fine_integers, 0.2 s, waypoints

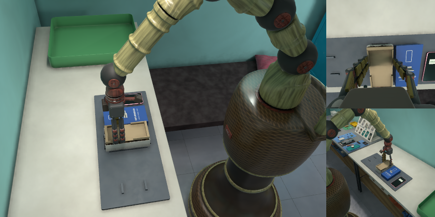R 660 -43 80, 0 0 -100, -3 -100 0, 82. Camera 710 718 1003, -20 -66 -72, -97 22 6
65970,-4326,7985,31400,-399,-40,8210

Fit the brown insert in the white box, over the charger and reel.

65973,-4299,7609,31407,-468,16,7907
